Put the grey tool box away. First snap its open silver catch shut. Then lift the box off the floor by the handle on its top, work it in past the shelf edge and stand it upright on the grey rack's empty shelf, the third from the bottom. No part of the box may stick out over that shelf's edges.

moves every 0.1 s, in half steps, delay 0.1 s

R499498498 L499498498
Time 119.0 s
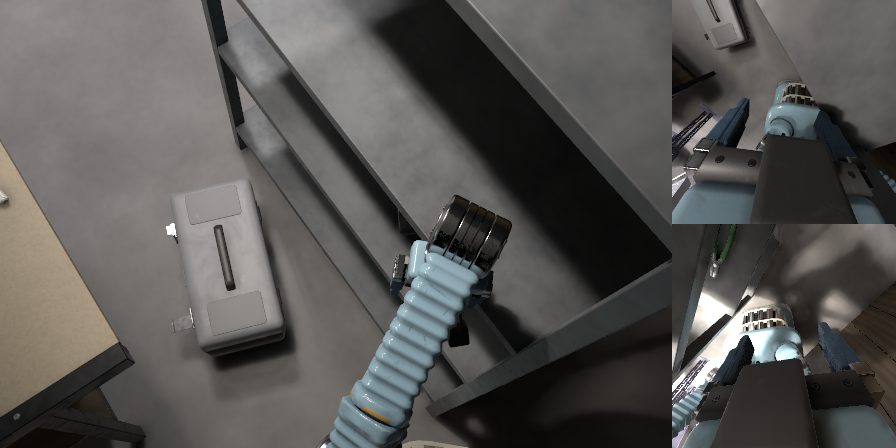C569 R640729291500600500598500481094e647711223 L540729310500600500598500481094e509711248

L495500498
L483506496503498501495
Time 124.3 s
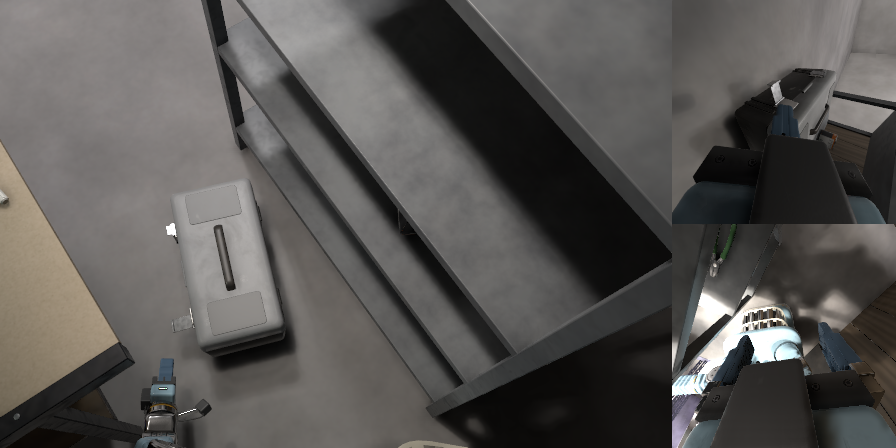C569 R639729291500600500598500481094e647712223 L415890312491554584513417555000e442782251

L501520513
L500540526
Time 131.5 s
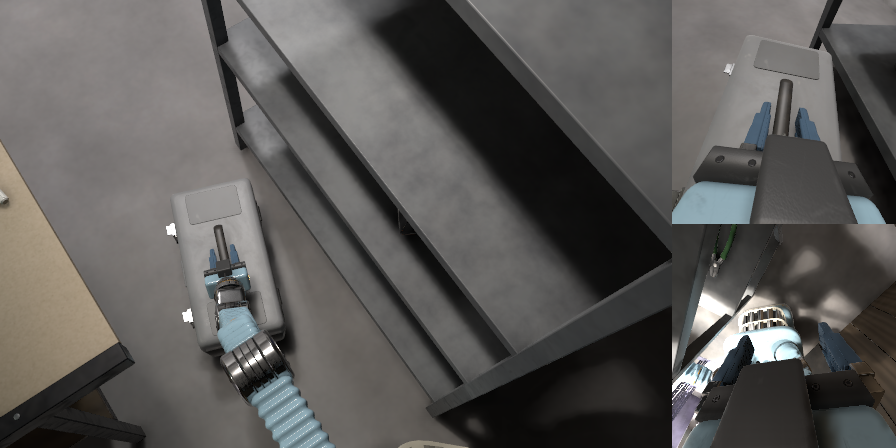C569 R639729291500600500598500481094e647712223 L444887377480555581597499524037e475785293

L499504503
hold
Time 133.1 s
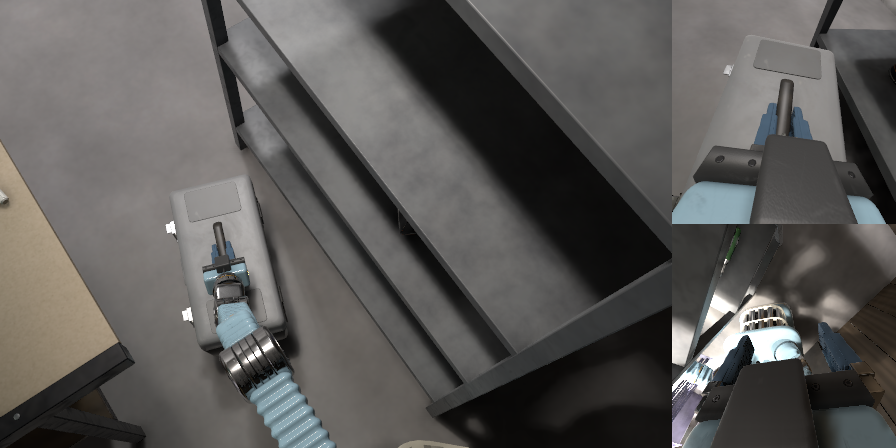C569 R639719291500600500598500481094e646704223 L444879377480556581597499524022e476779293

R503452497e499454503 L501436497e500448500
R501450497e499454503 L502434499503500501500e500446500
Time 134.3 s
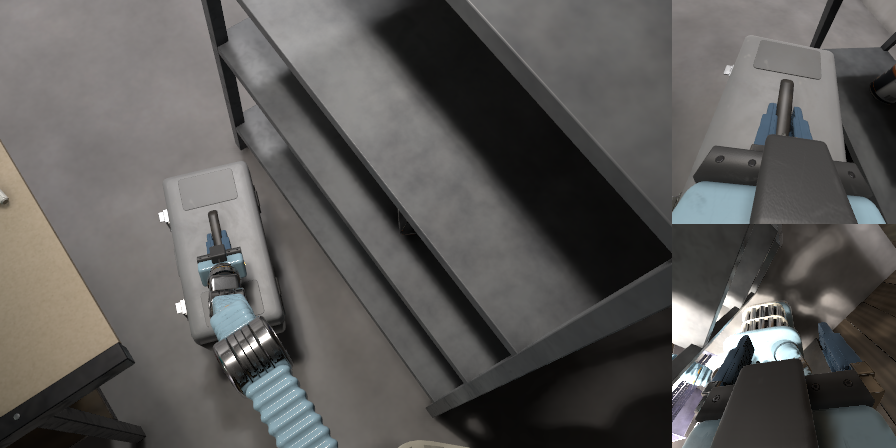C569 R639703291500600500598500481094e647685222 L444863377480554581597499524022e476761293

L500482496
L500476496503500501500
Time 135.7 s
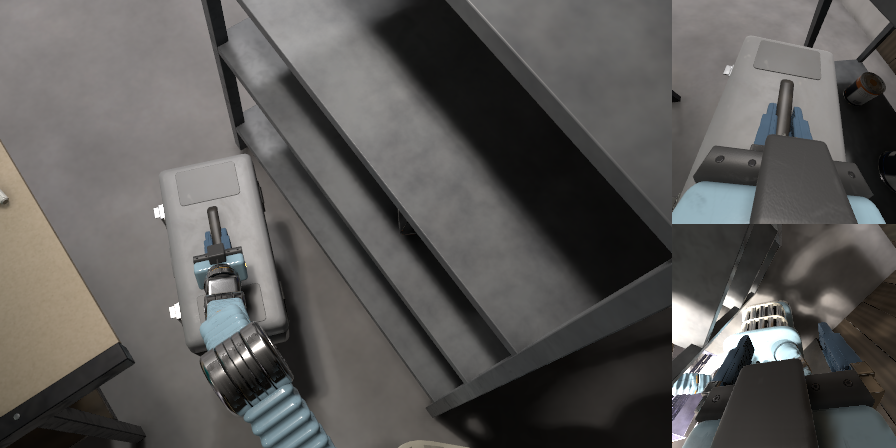C569 R639703291500600500598500481094e647685223 L449828366483555582598499521022e477728284

L528382457503504501500
L529382454503504501500
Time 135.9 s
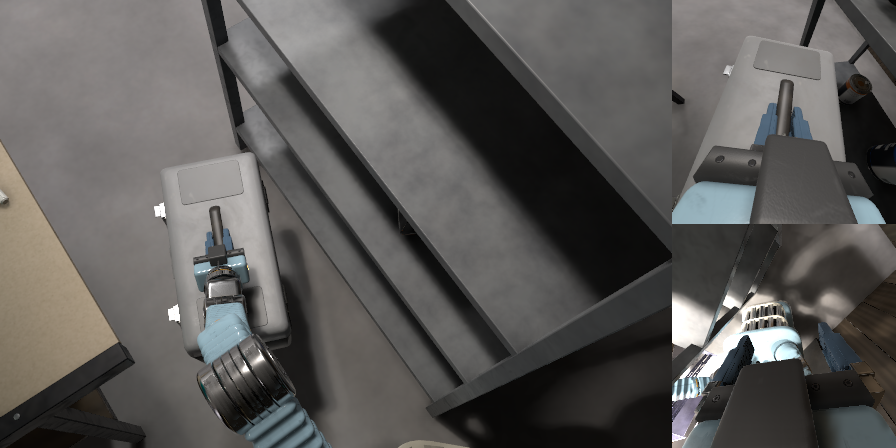C569 R639703291500600500598500481094e647685223 L452818362484555582598499520022e478718278

L530380456503506501500
L530380456
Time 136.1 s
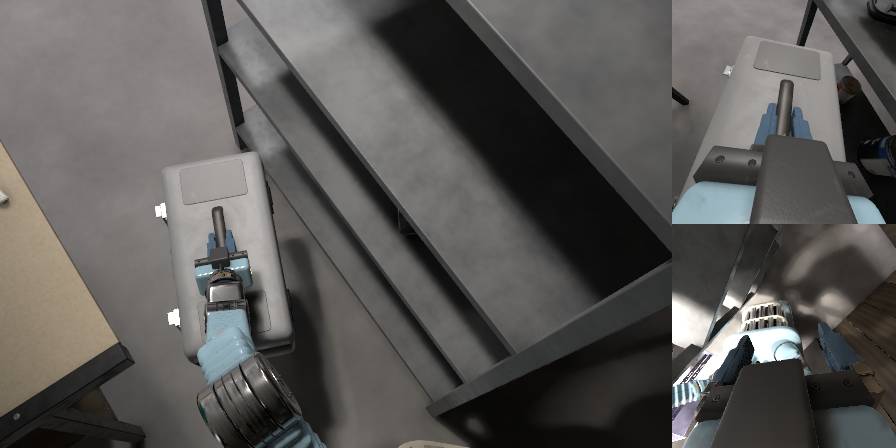C569 R639703291500600500598500481094e647685223 L455807357485555582598499518022e480709270

L529380458
L529380460505502502500
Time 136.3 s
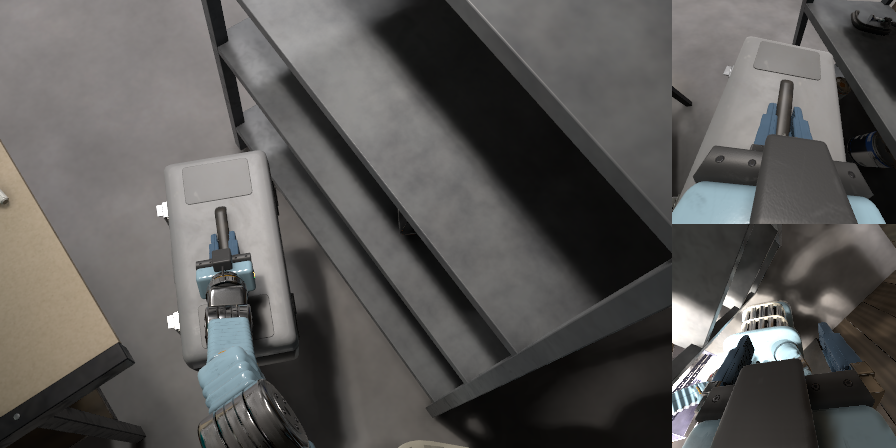C569 R639703291500600500598500481094e647685223 L458796353486555582599499517022e482701261

L530380462
L528376463
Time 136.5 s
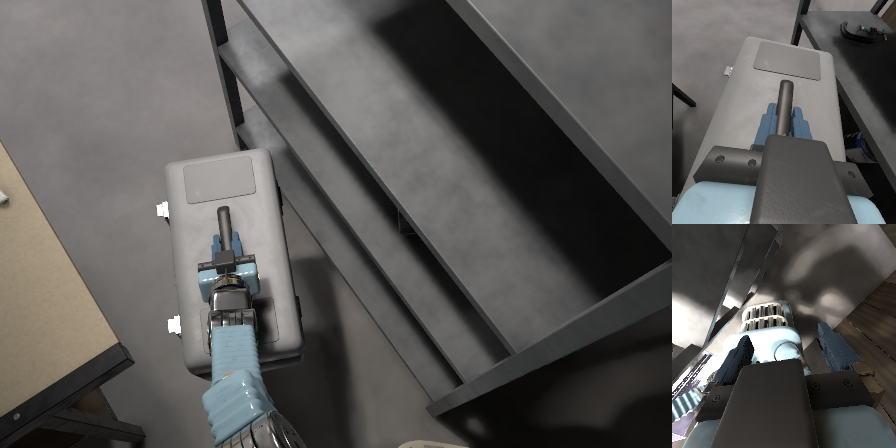C569 R639703291500600500598500481094e647685223 L461785349487555583599500516022e485694252

L528376463503498501500
L526376464
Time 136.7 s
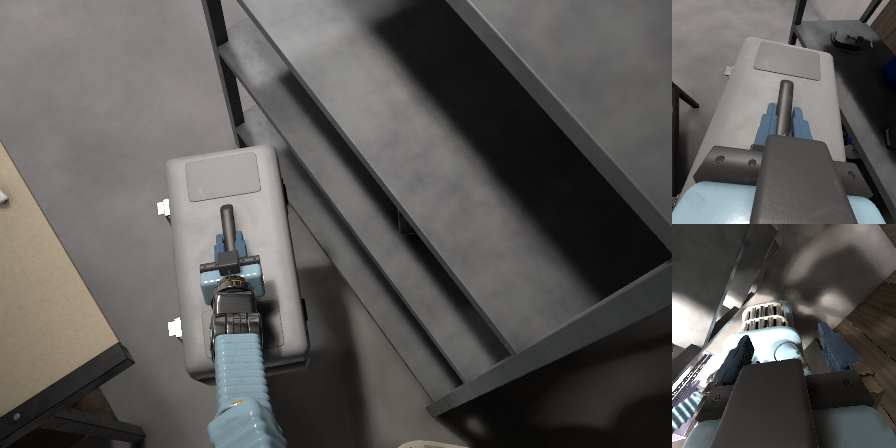C569 R639703291500600500598500481094e647685223 L463773345486555582599499517022e488689241

L528376467504498500500
L526376468504496500500
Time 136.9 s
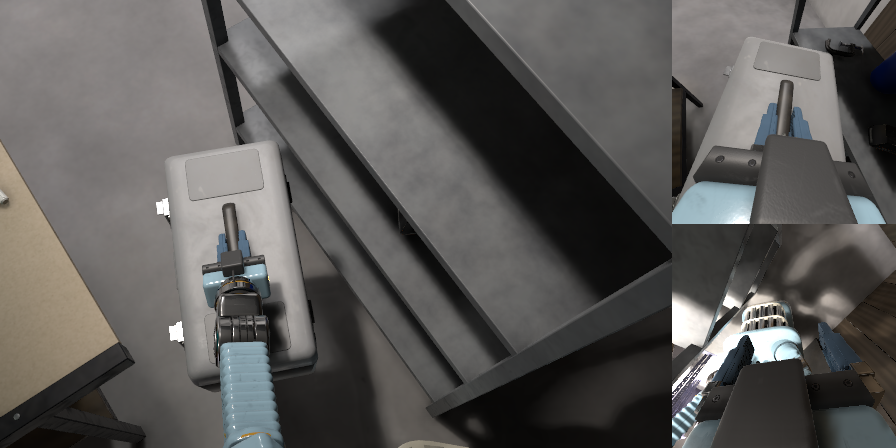C569 R639703291500600500598500481094e647685223 L467759341485555582598499518021e493685226

L524372469
L527374470503496501500
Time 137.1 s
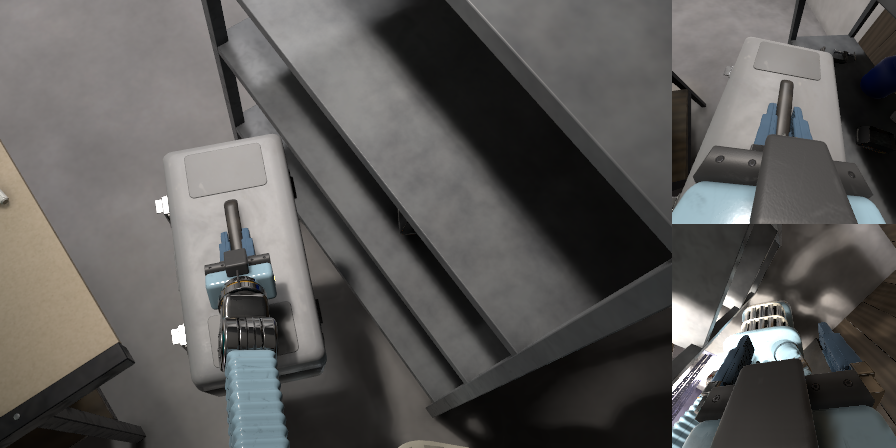C569 R639703291500600500598500481094e647685223 L469750338484555582598499520022e494684221

L528374472503496501500
L526374473505494502500
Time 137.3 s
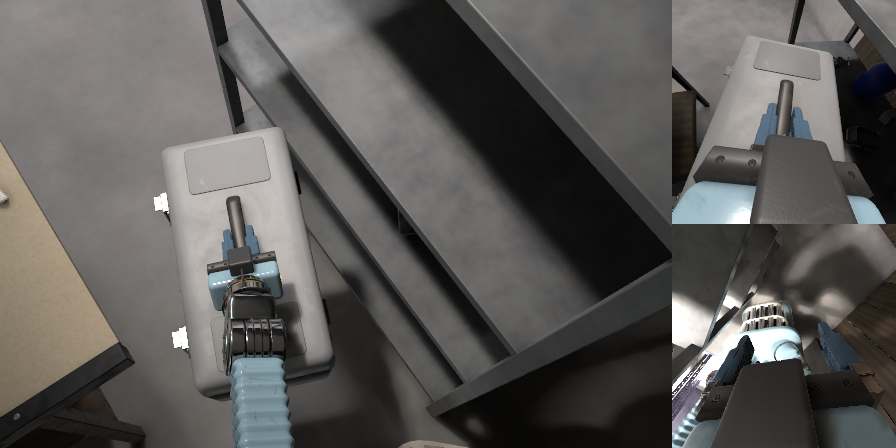C569 R639703291500600500598500481094e647685223 L471739335483556581598499521022e495684213

L526372473505494502500
L526372474505492502500
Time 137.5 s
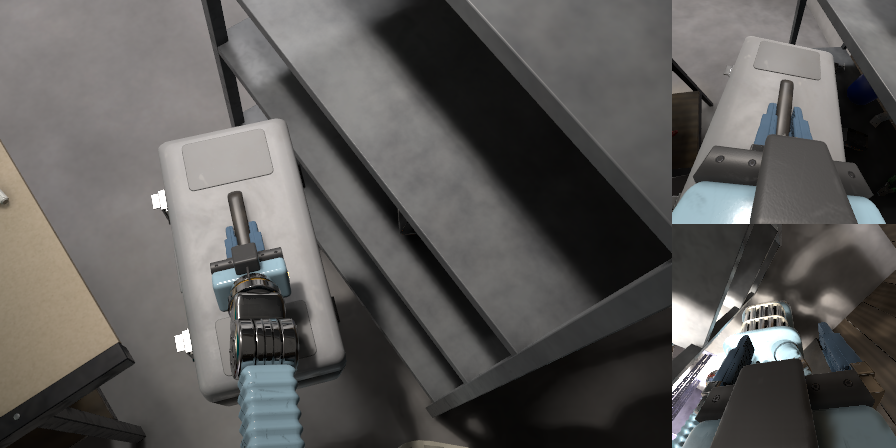C569 R639703291500600500598500481094e647685223 L474727333481555581597499524022e497684207

L527372476503492501500
L528374478503492501500
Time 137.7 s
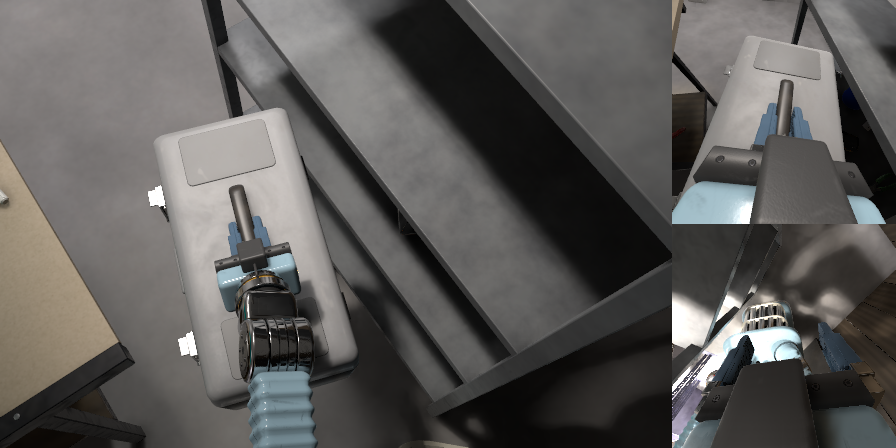C569 R639703291500600500598500481094e647685223 L476715330478555580596500527022e499684204

L531378481504492500500
L533382487504492500500
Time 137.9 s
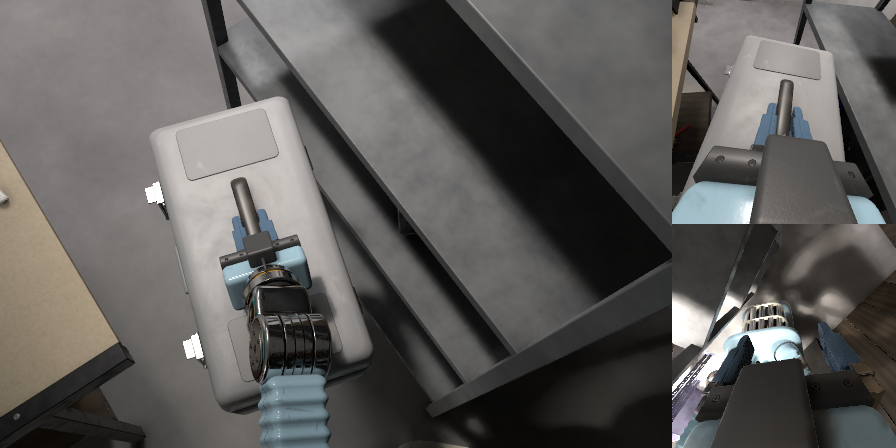C569 R639703291500600500598500481094e647685223 L479704328475556579595500530022e500684202

L536386492505494502500
L540394499503496503500
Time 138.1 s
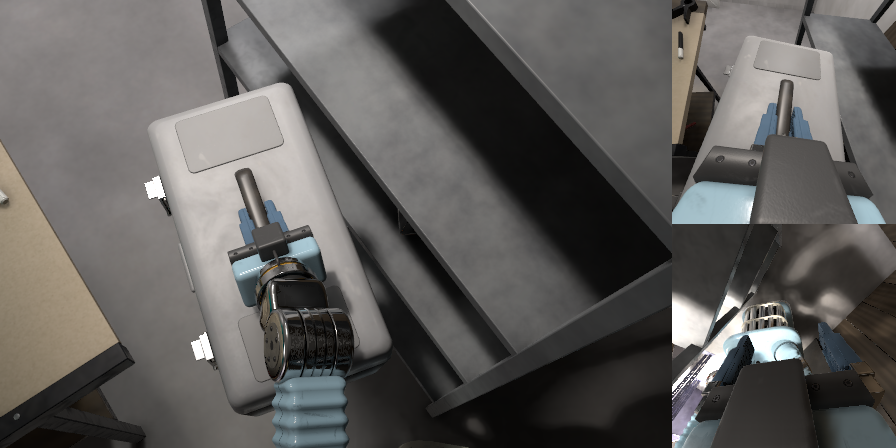C569 R639703291500600500598500481094e647685223 L482693327472555579594499534022e502684203

L545404506
L555414515
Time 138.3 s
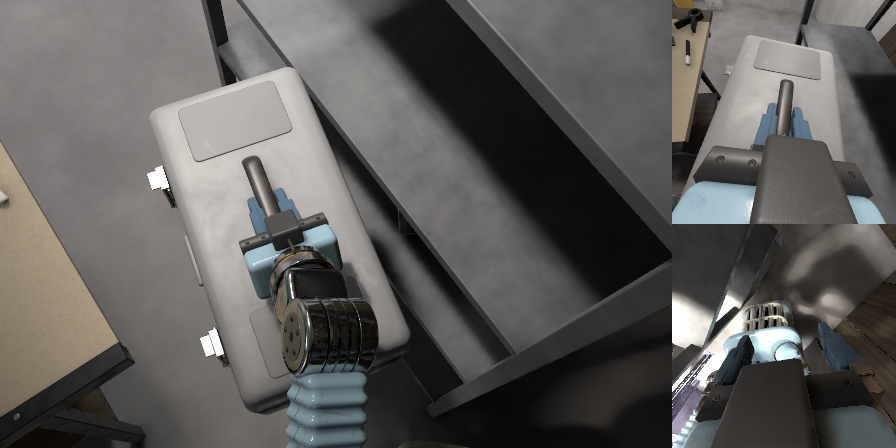C569 R639703291500600500598500481094e647685223 L486684327470555578594500535022e502683206

L565430524504506500500
L575442531504510500500
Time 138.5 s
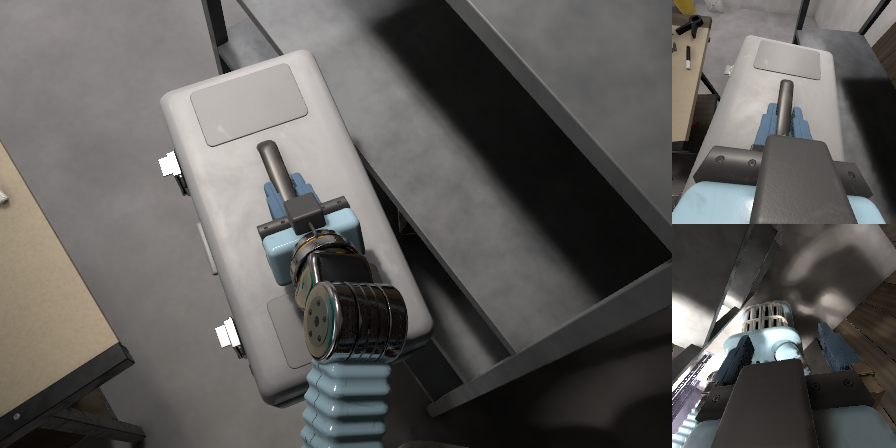C569 R639703291500600500598500481094e647685223 L492677329470555578594500535022e502682211

L582456538504516500500
L589466544503520501500
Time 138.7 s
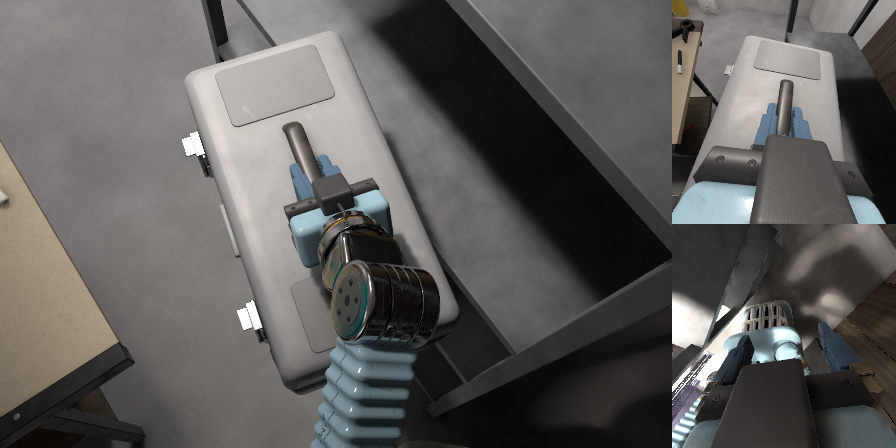C569 R639703291500600500598500481094e647685223 L500672332473555579595500532022e501682217

L598476552503522501500
L605486553502520499500
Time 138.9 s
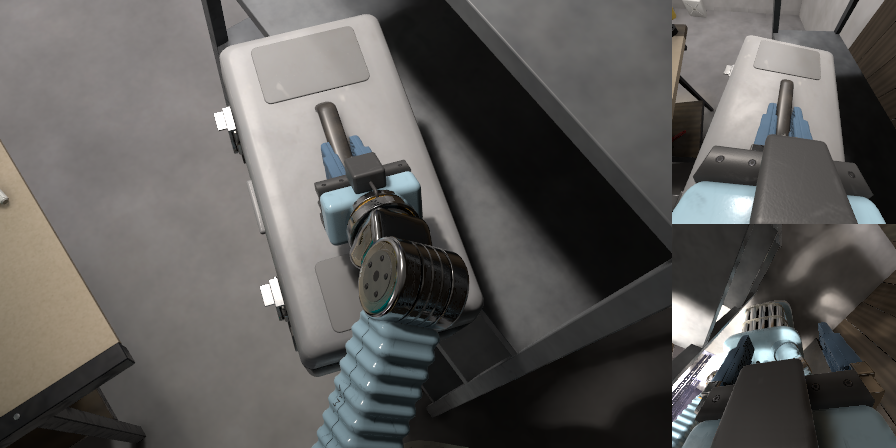C569 R639703291500600500598500481094e647685223 L509670337479555581597500525022e500682225

L606494555504520499500
L606498557504518499500
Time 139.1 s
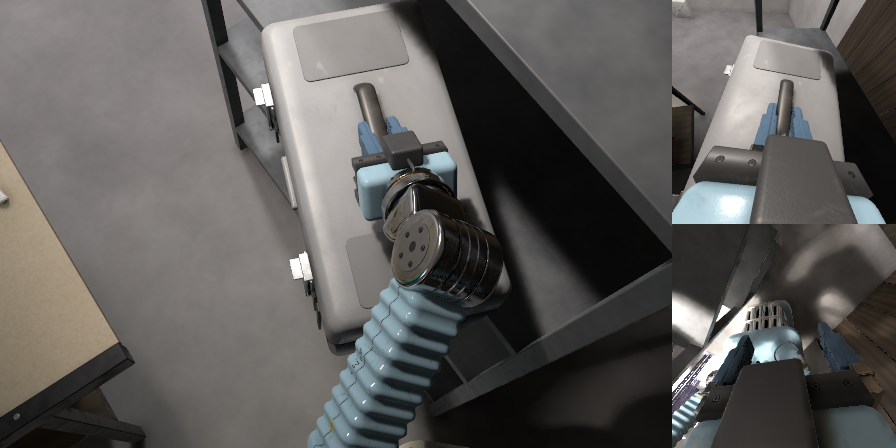C569 R639703291500600500598500481094e647685223 L519670344484555582598500520022e499684235

L604502556503514501500
L599506555
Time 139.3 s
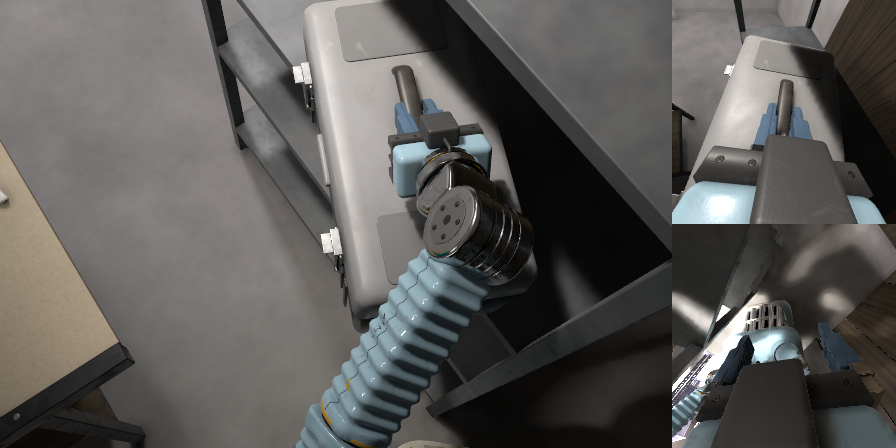C569 R639703291500600500598500481094e647685223 L530671350488554583599499514022e500685244

L592508554
L587508552502500499500
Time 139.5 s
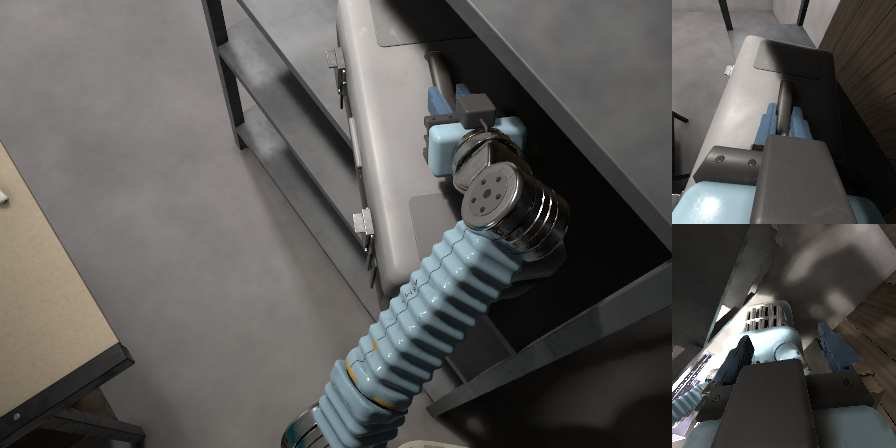C569 R640703291500600500598500481094e647685223 L540673356489555583599500513022e505688254

L577508547502498499500
L568506542503494501500
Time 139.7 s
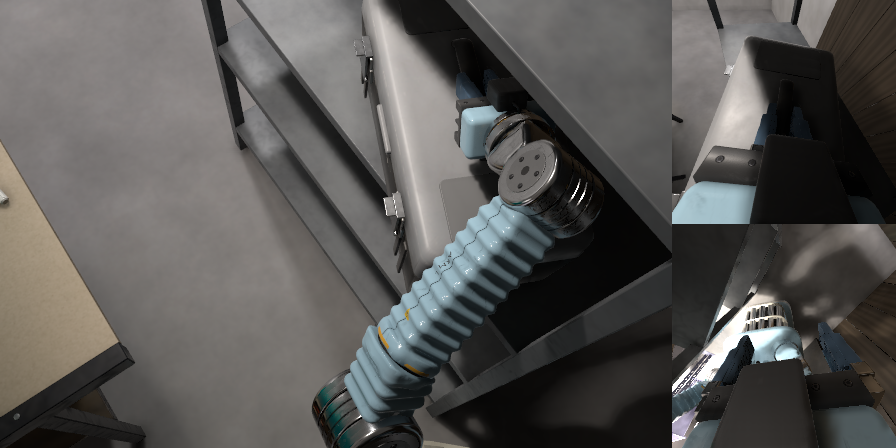C569 R640703291500600500598500481094e647685223 L549675362489555583599500514022e513691263

L560504537504492500500
L553504531504492499500
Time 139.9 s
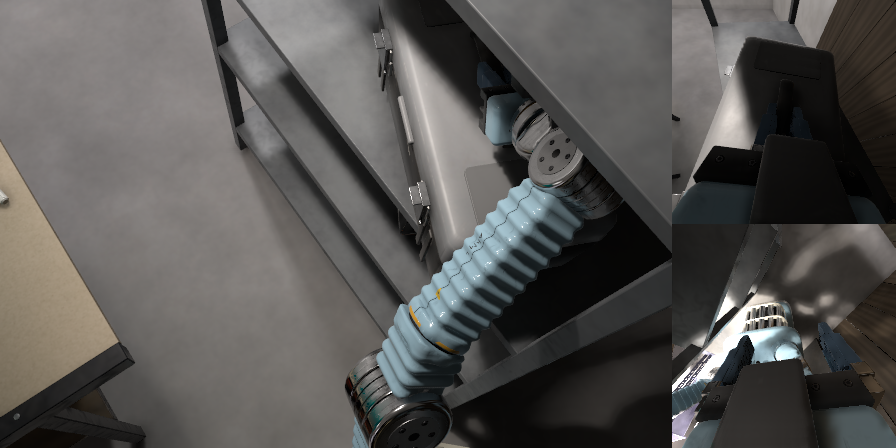C569 R640703291500600500598500481094e647685223 L555677367486555582599500517022e522694269

L544502524504494494500
L539502517503494492500
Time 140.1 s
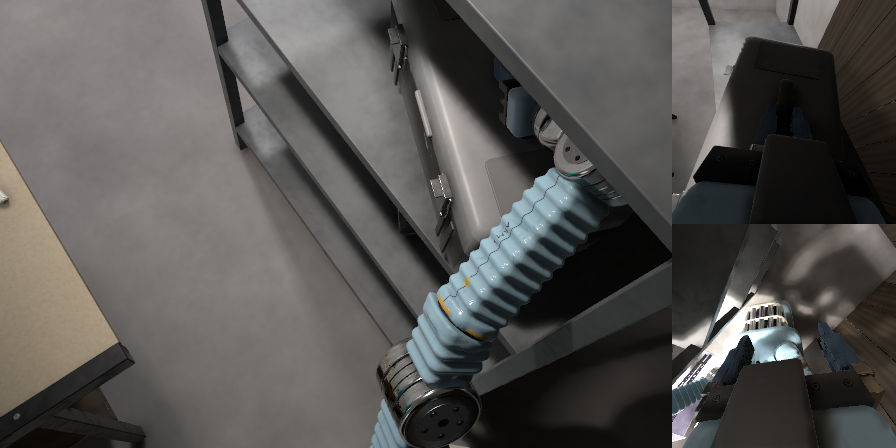C569 R640703291500600500598500481094e647685223 L561678370484555582598498520022e531696272

L533498513505496491500
L529498508504496490500
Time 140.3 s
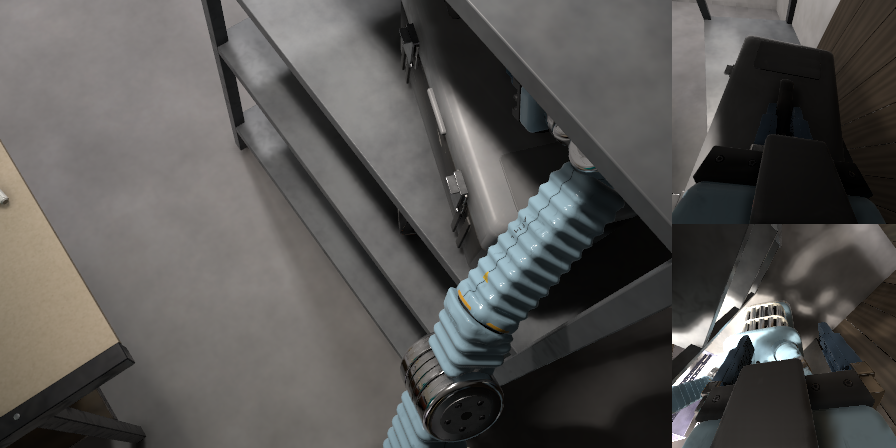C569 R640703291500600500598500481094e647685223 L565679373484554582597495522022e538699274

L527496504505498485500
L524496501506498483500
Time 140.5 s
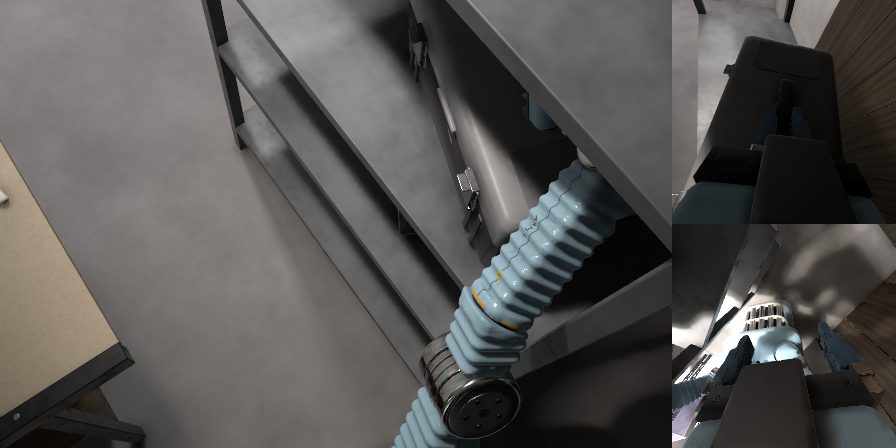C569 R640703291500600500598500481094e647685223 L568680374486555583597491523022e544701275

L520494501507500484500
L514494499507500484500
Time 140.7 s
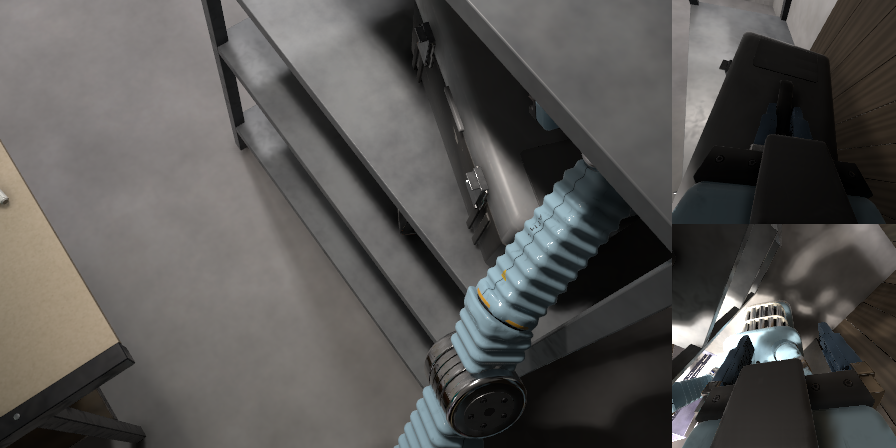C569 R640703291500600500598500481094e647685223 L570681375488554583596485523022e545702275

L514494499506500487500
L511494496504500490500
